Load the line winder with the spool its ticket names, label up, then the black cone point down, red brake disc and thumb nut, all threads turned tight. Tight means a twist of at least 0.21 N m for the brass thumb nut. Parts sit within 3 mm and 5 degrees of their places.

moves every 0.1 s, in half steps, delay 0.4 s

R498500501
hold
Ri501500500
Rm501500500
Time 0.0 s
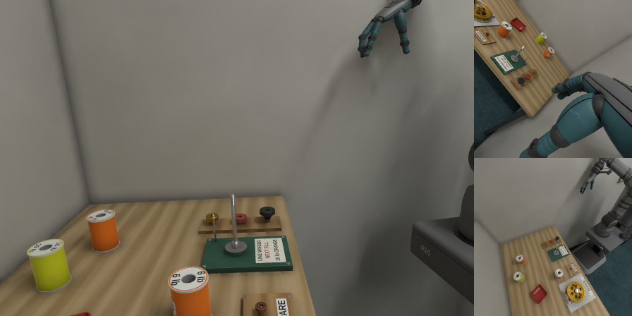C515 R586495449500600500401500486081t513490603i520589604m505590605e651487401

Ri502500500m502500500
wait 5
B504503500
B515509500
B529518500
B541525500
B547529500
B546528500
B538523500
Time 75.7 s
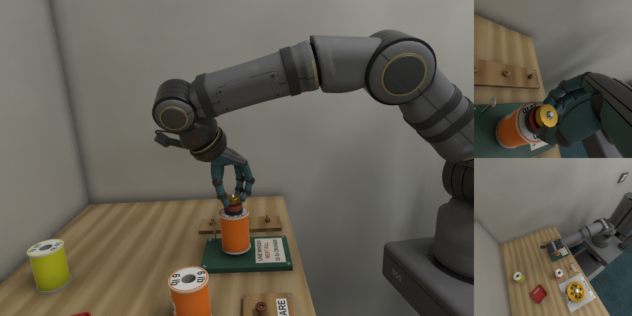C515 R495558396500600500570500571026t508520604i521559605m504559605e555501370

Rt502501500
Rt501501500
hold
hold
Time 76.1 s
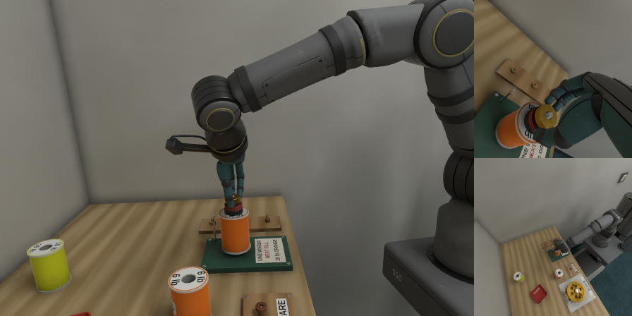C515 R495558396500600500517500599035t511515604i521562605m505563605e568491370

R499500503500502500500t500503500i500498500m500497500
Rt500508500i500493500m500492500
Rt500504500i500496501m500496500
R500498500500502500500t501509498i499496500m500496499
Rt502521493i498491497m500492496
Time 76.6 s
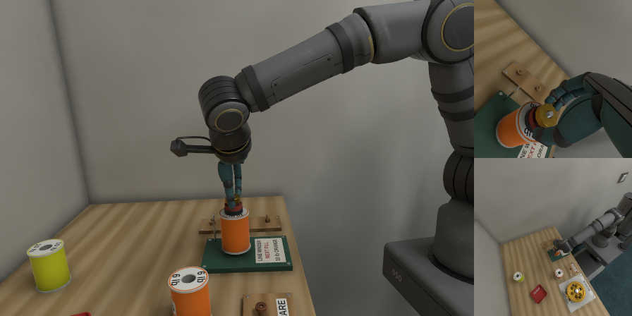C515 R495558395500600500510500599033t512516604i520562605m505562605e571490370

R500500500t504532487i498485495m499486494
Rt504531487i498484495m499486494
Rt504532486i498483494m499484493
hold
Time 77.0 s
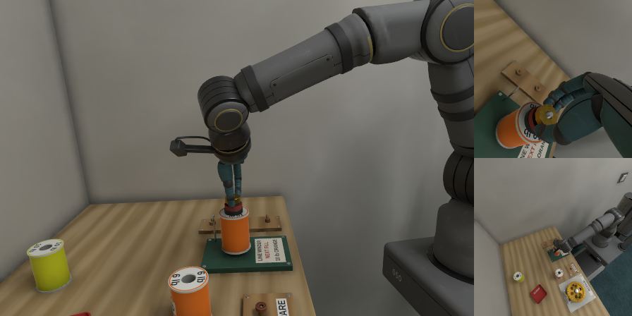C515 R495558395500600500511499599025t513521604i520558606m505558605e570490370

R501498502498502501500m500484494
R499498503498514501500
R498500501500526500500
R497500499500538500500
R499500498500544500500
R499500498500548500500
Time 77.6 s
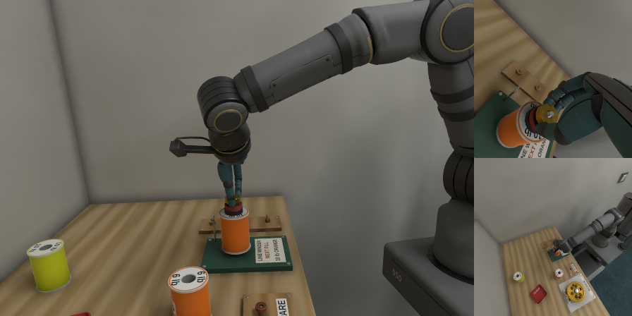C515 R495558395500600500512500599021t512523604i521557605m505557605e570490370

R498500496500550500500t509532486
R498500496500550500500
R498500496500550500500
R499500498500550500500t512531486i496484495m498482492
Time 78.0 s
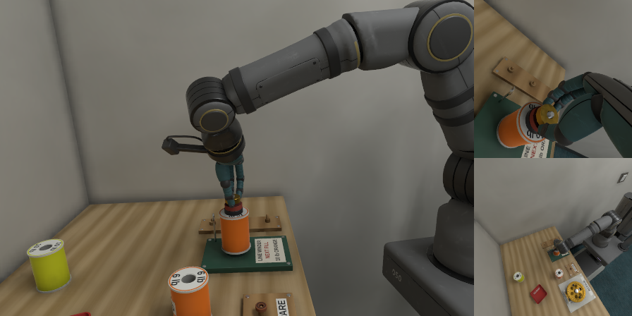C515 R495558395500600500530500595021t509523604i521557605m506557605e566492369

R499500498500550500500
R497500499500550500500
R497500499498548501500t513530486i496482494
R497500499498536501500
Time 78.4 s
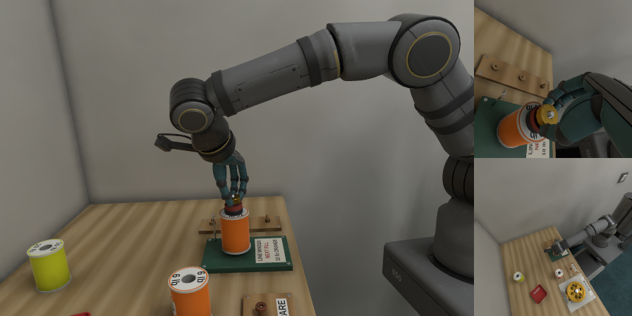C515 R495558395500600500554500584021t507524604i522557605m506558605e561496368

Rt516529486i496481493
hold
hold
R493498505500502500500t514528486i498479492m500489495
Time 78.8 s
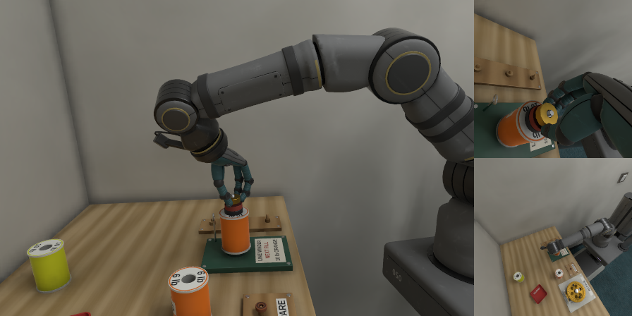C515 R495558395500600501573499568019t506526603i521558605m505557605e555501369

hold
hold
R492498508501496502500t510522491i497483495m500492497
R492498508501492502500t504507498i498494499m500498499
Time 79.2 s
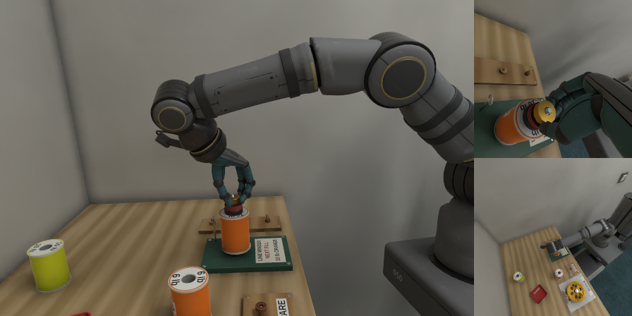C515 R495558394500600500578500563017t509527603i520559605m504553603e554502369

R492498508501476502500t500499500i499500500m500501500
R492498508500460500500t500499500i500501500m500501500
R495500509500434500500t500499500i500502500m500501500
R495500509500412500500t501498500i500502500m501502500
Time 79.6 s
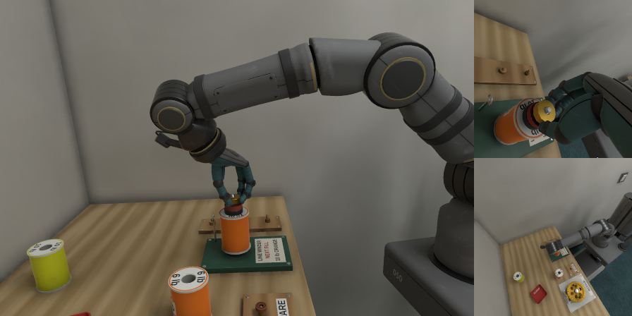C515 R495558394501600500577499563017t510527603i521560605m504553604e554502369

R498500510500396500500t501494500i500504500m501505500
R500498504500392500500t503493501i500503500m501505500
R501500502500418500500t504493501i500500499m502505500
Rt504496501i500497500m501503501
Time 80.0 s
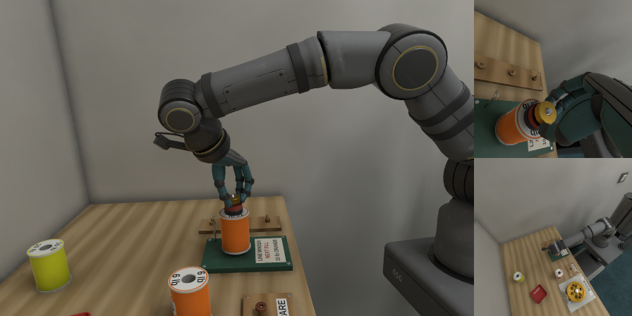C515 R495558395501600500562499578024t509524603i520562606m503557604e557500368

Rt502499500m501501501
hold
Rt500501500
hold
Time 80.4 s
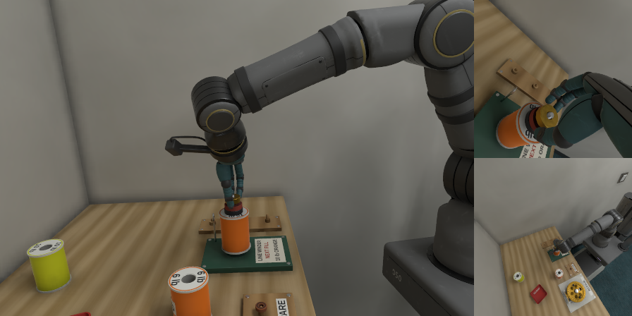C515 R495558396500600500516500599035t512516604i520564605m505562605e568491369

Rt500502500i500496500m500497500
Rt500508500i500494500m500491500
R499498503500502500500t500511500i500494500m500492500
Rt500507500i500494500
Rt500504499i499496499m500496498
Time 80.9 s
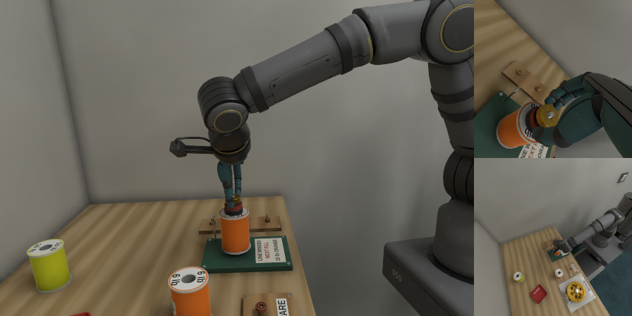C515 R495558395500600500511500599034t513516604i520562606m505563605e570490370

Rt501517494i498490497m500490495
R500500500t503530487i498485494m499484492
Rt503531487i498485495
Rt502523492i498489497m499488496
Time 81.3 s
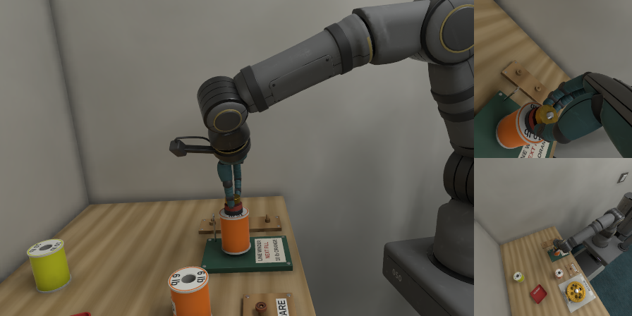C515 R495558396500600500512500599025t513520605i521557606m505558606e570490370

Rm500489496
R500498500498502501500i498488496
R500498500498514501500
R500498500500526500500
R499498498500538500500
R501498497500544500500t502524491m500488495
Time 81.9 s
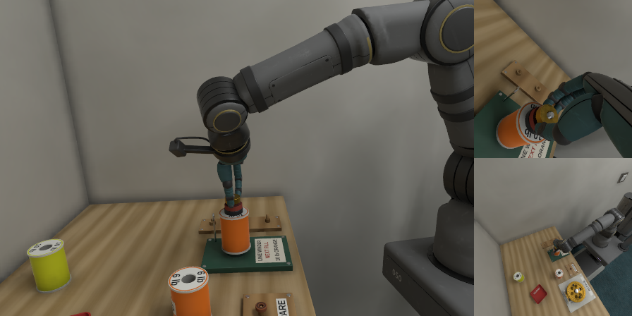C515 R495558396500600501512499599022t513522604i520556606m504556605e570490370

R500498496500548500500t504527489i497486495m500486494
R500498496500550500500t506530487i497484494m500484493
R500498496500550500500t507531486m499483492
R500498496500550500500t509530486
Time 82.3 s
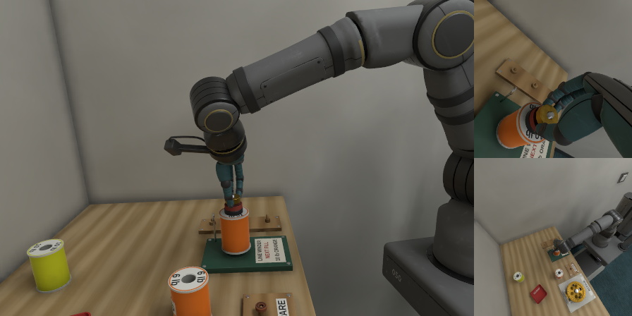C515 R495558396500600500525500597022t511522604i521556605m505557605e568491369

R502498495500550500500m499482492
R502498495498550501500
R500498496498550501500t512529487i496484494
R500498496498548501500
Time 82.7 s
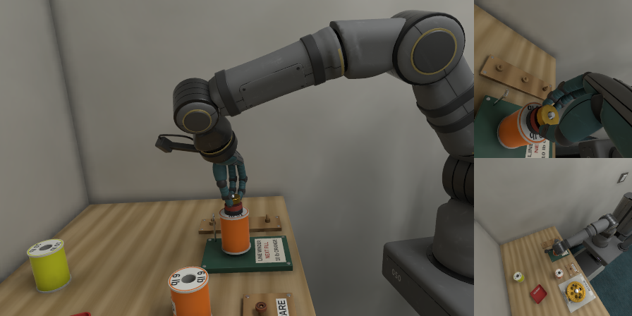C515 R494558395500600501548499588020t507524603i521555605m505558605e562495368

R500498496498536501500t514529487i496483494m498481492
hold
hold
R502498495500506500500t516529487
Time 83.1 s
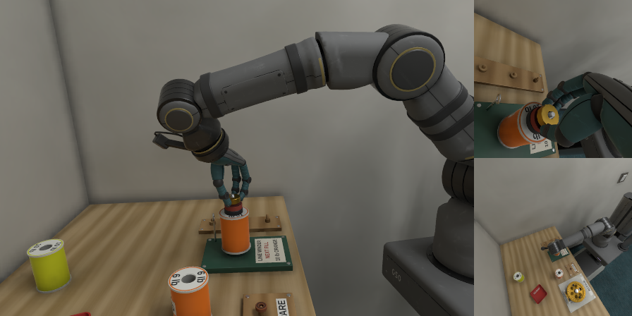C515 R494558396500600501569500572020t506524603i522555605m506558605e556500368

hold
hold
R500498496498500501500t511523492i496487496m499486495
Rt503508498i498495499m500495499
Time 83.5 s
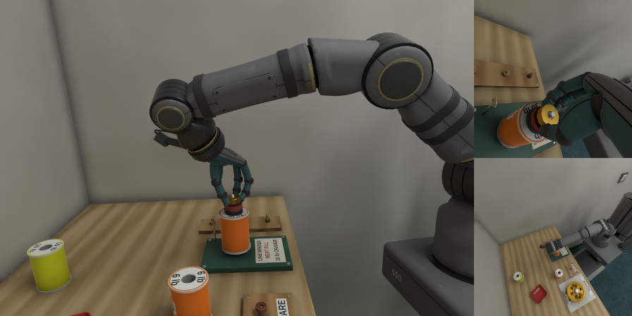C515 R494558396500600500577500564020t507524603i523555605m505558605e554502369

Rt498500500i500500499m500501500
R500494496499498498500t498499500i500501500m501501500
R501472497499492498500t499498500i500501500m500502500
R501442497500484500500t500498500i499501500m500502500
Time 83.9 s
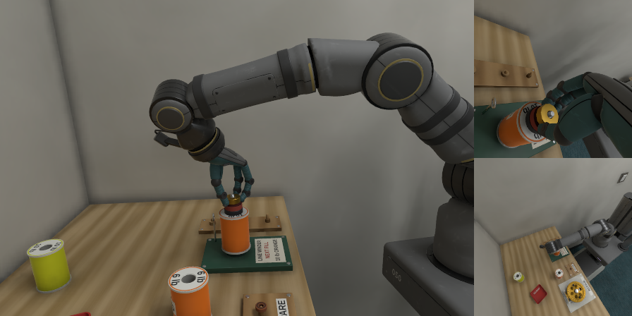C515 R495558395500600501577500564021t510524604i523556605m505558605e553503369

R500412500500470500500t501493500i499504500m500505500
R500394500500458500500t502489500i498510499m500510499
R501386502500450500500t503487501i498511500m500510500
R500386500500448500500t503491501m500506500
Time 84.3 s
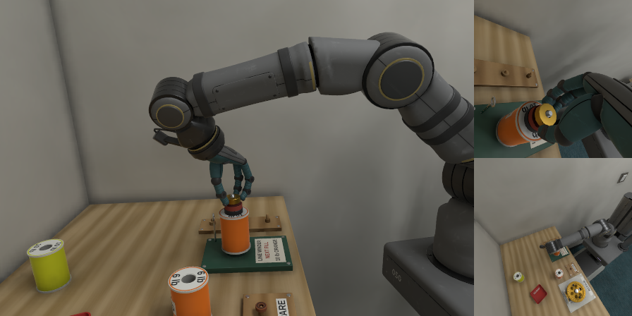C515 R495556395501600500576499565026t508522604i524559606m505561606e554502369

R498400501500454500500i498504500m500501500
R499420503500462500500
R499448503
Rt501500500
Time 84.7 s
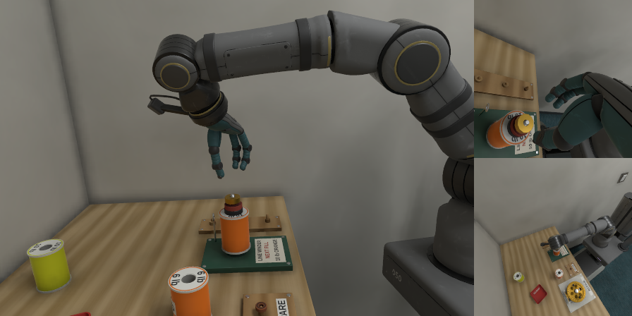C515 R495540395500600500560500580046t510511604i521568605m505570605e558498369

R500490500
R500498500500498500500
hold
hold
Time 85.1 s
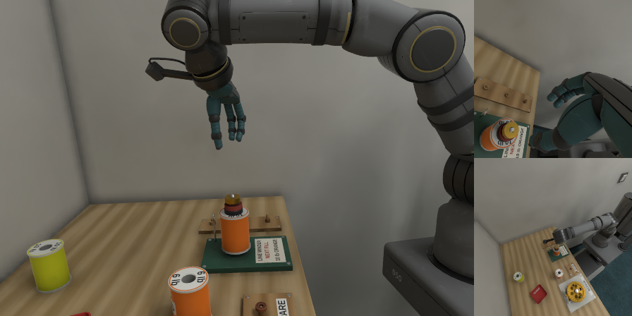C515 R495528395500600500544500590050t512508605i520571605m505570605e562495369

hold
hold
hold
hold
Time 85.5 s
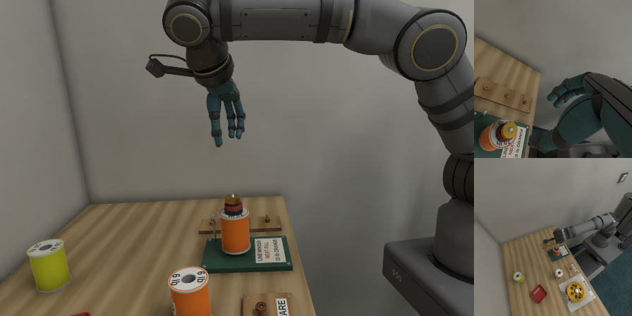C515 R495528395500600500543500590050t513508605i520571605m505570605e563494369

hold
hold
hold
hold
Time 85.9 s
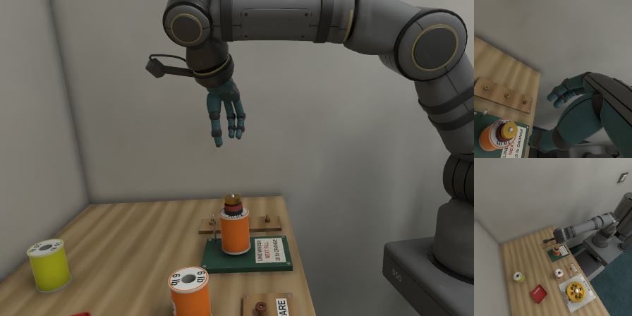C515 R495528395500600500543500590050t513508605i520571605m505570605e563494369

hold
hold
hold
hold
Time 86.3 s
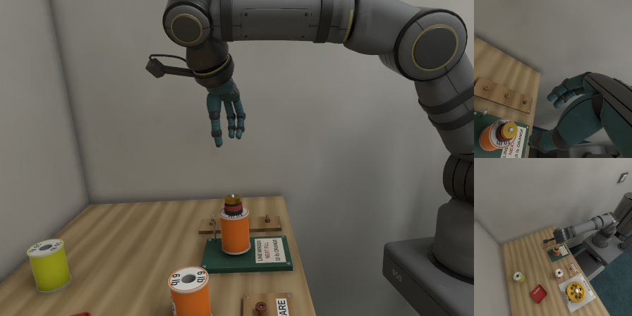C515 R495528395500600500543500590050t513508605i520571605m505570605e563494369

done
